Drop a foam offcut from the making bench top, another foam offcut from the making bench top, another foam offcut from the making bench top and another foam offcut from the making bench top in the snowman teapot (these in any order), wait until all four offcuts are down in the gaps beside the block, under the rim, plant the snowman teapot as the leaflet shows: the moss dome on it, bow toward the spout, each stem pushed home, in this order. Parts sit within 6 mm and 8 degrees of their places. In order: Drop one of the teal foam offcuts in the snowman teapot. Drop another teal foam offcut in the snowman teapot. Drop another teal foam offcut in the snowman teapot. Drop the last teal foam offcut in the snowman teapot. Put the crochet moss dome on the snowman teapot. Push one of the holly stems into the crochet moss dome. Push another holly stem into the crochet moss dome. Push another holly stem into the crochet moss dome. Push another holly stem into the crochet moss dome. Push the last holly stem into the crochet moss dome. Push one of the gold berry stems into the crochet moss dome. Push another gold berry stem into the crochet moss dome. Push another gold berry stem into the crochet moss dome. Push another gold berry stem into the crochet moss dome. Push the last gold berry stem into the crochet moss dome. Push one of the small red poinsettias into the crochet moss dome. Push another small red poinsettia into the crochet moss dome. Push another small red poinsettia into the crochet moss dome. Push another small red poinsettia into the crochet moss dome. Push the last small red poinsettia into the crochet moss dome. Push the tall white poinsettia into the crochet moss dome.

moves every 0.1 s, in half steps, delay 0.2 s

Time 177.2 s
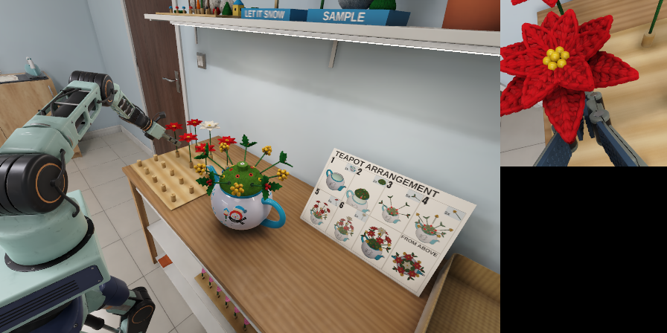C532 R410641536551572547568500427002e389547429

R500434500
R500458500
hold
hold
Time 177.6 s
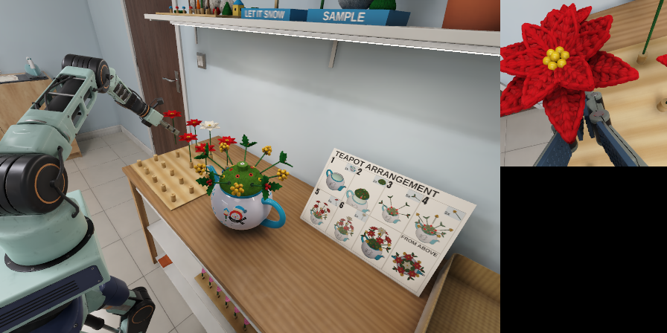C532 R410625536551572547568500426002e391536426

hold
hold
hold
R502490487498504505500
R505478471493506511500
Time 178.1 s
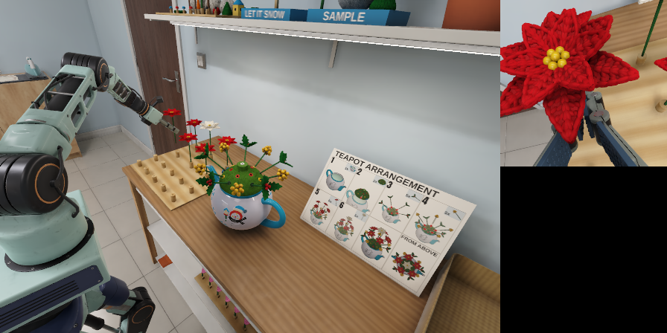C532 R410624536551572547568500426002e391535426

R512460449486512520500
R518448428479518524500
R524440409476520527500e563432463
R531434394474524528500e567430456
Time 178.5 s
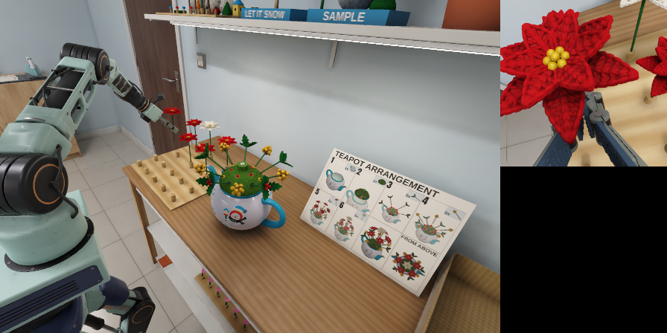C532 R412620529548578541564502423002e395528423

R541432386472526524500e560434452
R546436387473526520500e551444451
R551442385474528515500e544450451
R559446384476528510500
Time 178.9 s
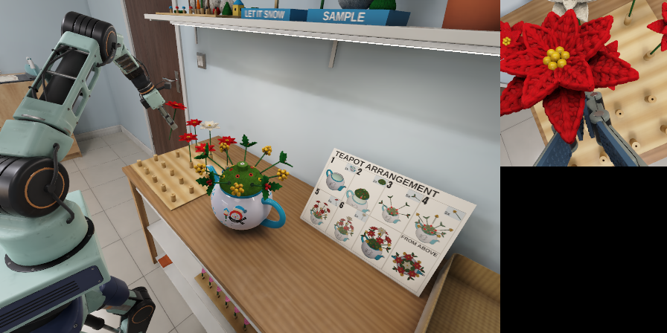C532 R418606508536591520550499413002e408512413

R563450389477526508500
R566454390479526505500
R570458391482526502500
R576462389483528500500
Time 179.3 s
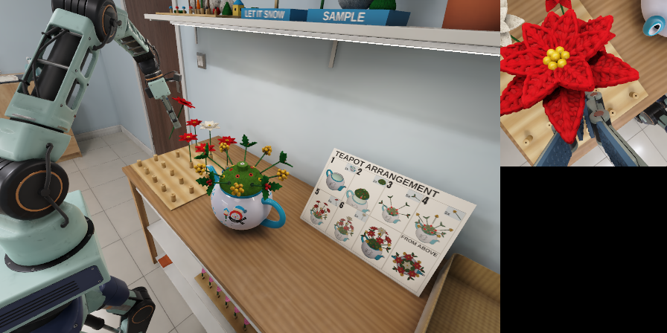C532 R430594483529596498532488406002e416500401

R580466390485530499500
R584470395485532499500
R587474398488532496500
R590478399490534495500
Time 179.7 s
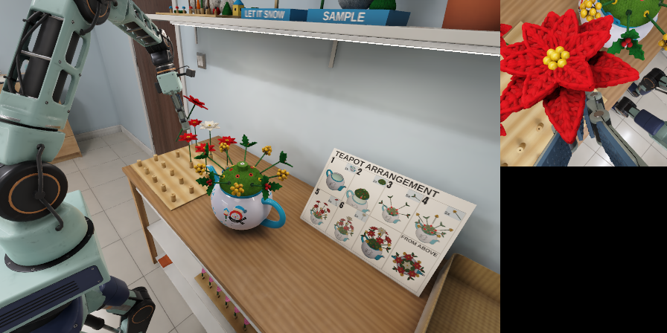C532 R446585459526595482513478403002e419491388

R593482402492538494500e524490466
R597490407493542492500
R603498412495548491500
R607504417497554492500
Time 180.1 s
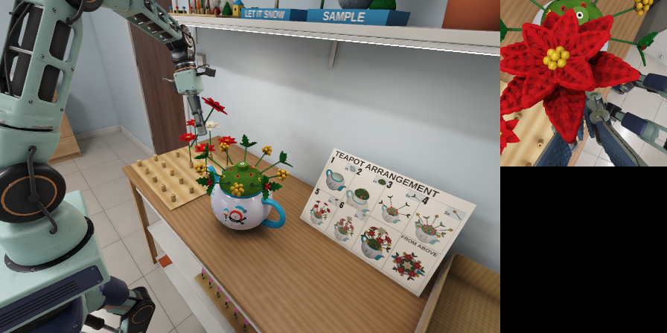C532 R465580436522592469487471405002e423487379

R607512429499560492500
R606522440501566491500
R595530457500568494500
R587534470498566494500
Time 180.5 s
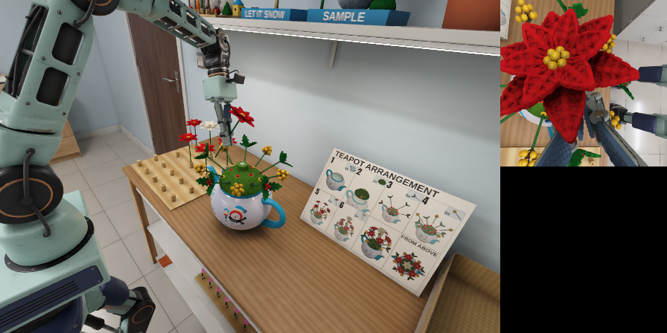C532 R488581418512591460448471419002e432490378

R570534482498560494500
R552530491497548497500
R532520495497532499500
R521514499497522499500
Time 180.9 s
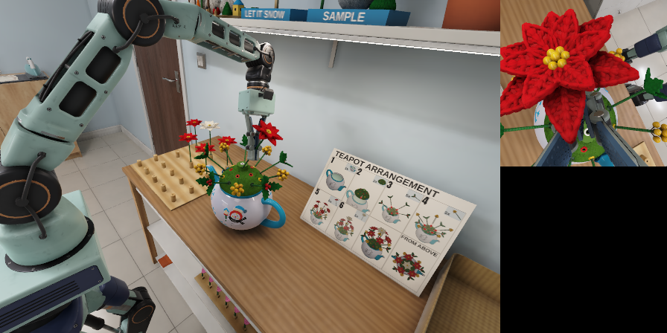C532 R507588410494590457415473455002e447502384

R511506501
R503502501
R498500501
hold
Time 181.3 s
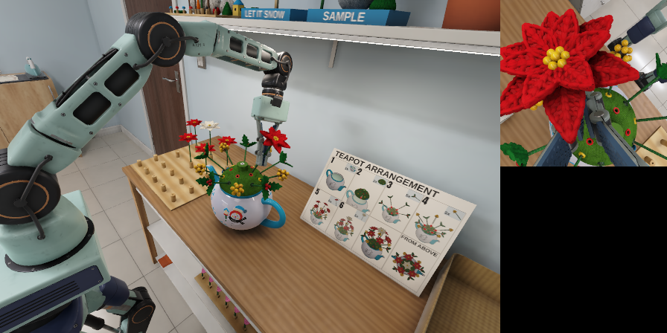C532 R512591410487589457408473472002e454510387

R500500500
R499500498502500499500
R499502496502502499500
R496502495
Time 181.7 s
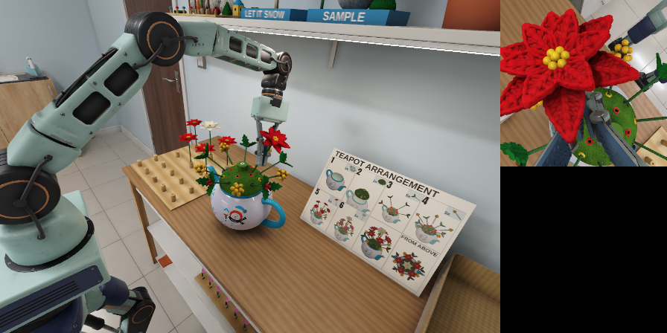C532 R512591410487589457408473472002e453510386

R497502497
R496506501
R495510504
R497510503
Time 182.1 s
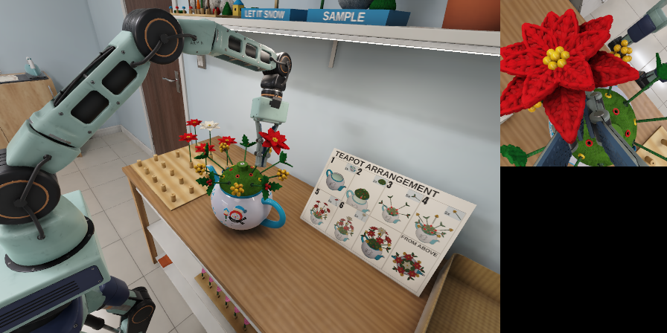C532 R511592409487590458408474472002e453509386

R499508503
R498506501
R498504501
R498502501
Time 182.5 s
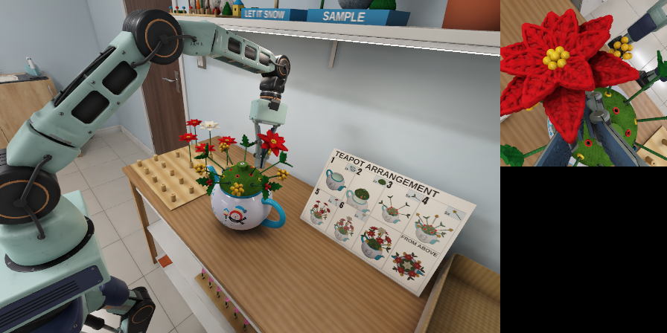C532 R511594410487590458408474472002e453509386

R497504503
R495512504
R493518505
R492520507
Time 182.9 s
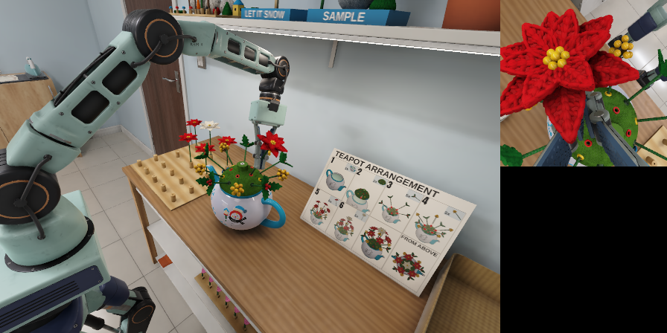C532 R510594410488590458407474472002e453509386

R492522507e504502499
R493516505
R497510503
R497506503
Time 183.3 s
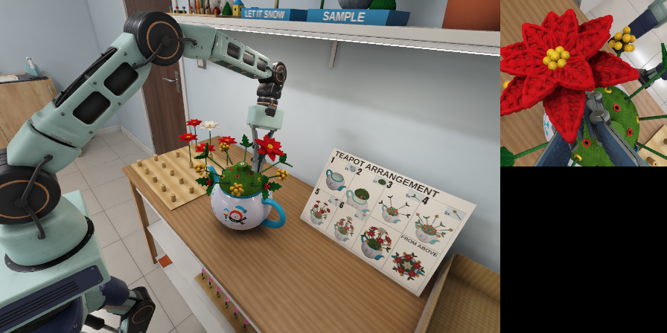C532 R508599411487590458408474472002e453510387

R498502501
hold
hold
R500500500500500500511
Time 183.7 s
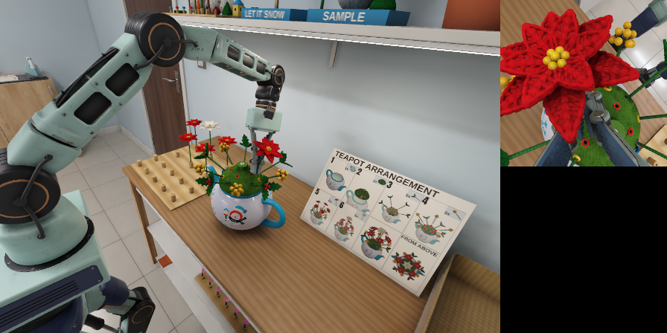C532 R508600412487590458408474472002e453510387

hold
hold
hold
R501494502
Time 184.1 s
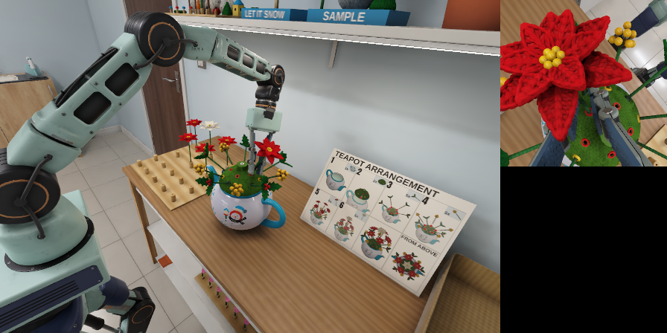C532 R508600412488590458407474472017e453510387

R502486506
R504474511
R504462518
R503454522501496496500
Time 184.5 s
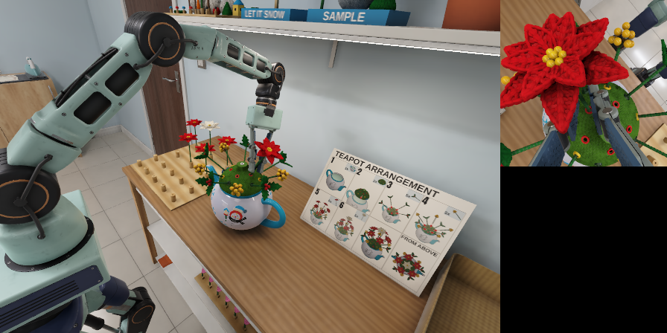C532 R508598413488590458407474472017e453510387

R502450525499488492500
R489454523495476487500
R474464522493464479500
R446476521490456476500
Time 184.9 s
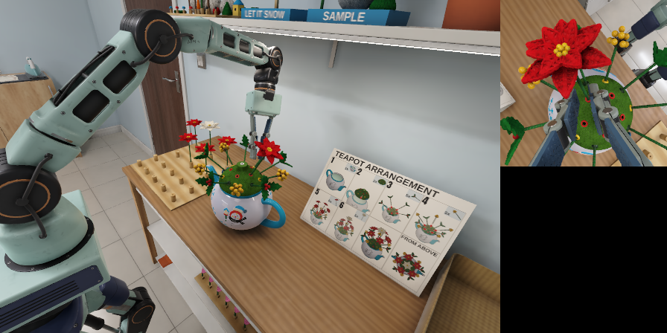C532 R509588418494590457408478466017e451509389

R422486519486450477500
R401496519486450484500
R383500523488454489500
R376502526490458495500
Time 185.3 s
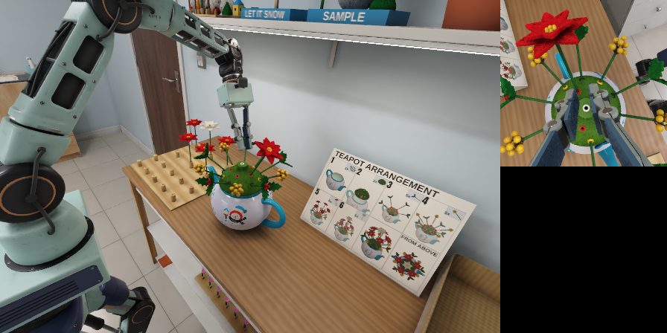C532 R496584422524585453423488438017e434496388

R379506529489464499500
R378512532490468501500
R375516537493470505500e465494502
R378518540496470506500e470500506
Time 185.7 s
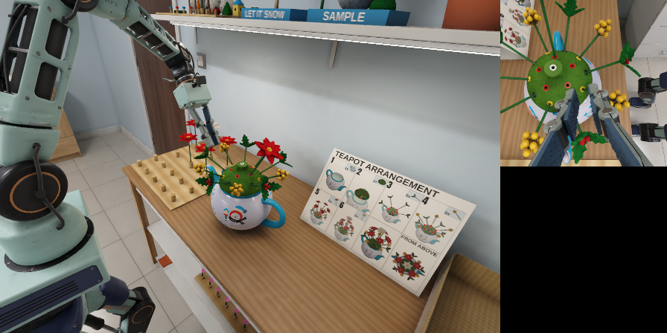C532 R469585428542580457445485418017e417488384

R385520542498472505500
R384526551498472505500
R388532556499472504500
R399540563502472506500
